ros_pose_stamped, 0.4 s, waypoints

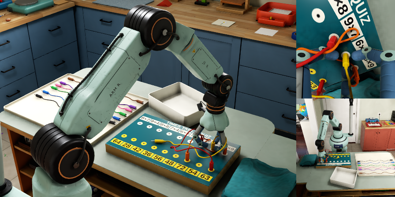R 488 -154 851, 1 0 -100, 51 -86 0, 29, tips 0 -23 133, 19 11 132, -19 11 132. Base. Camera -538 -620 1669, 71 51 -49, 57 -82 -2
pose: {position: {x: 0.4876, y: -0.1544, z: 0.8507}, orientation: {x: 0.964, y: 0.266, z: 0.003, w: 0.000}}
gripper: {position: 0.0285}
thumb: {thumb_x: 0.0000, thumb_y: -0.0234, thumb_z: 0.1327}
index: {index_x: 0.0189, index_y: 0.0107, index_z: 0.1320}
middle: {middle_x: -0.0189, middle_y: 0.0107, middle_z: 0.1320}
base: {forward: 0.0000, left: 0.0000, turn_left: 0.000}

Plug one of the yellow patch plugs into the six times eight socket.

pose: {position: {x: 0.4877, y: -0.1544, z: 0.8519}, orientation: {x: 0.964, y: 0.266, z: 0.002, w: 0.000}}
gripper: {position: 0.0358}
thumb: {thumb_x: 0.0000, thumb_y: -0.0253, thumb_z: 0.1326}
index: {index_x: 0.0219, index_y: 0.0127, index_z: 0.1330}
middle: {middle_x: -0.0235, middle_y: 0.0135, middle_z: 0.1331}
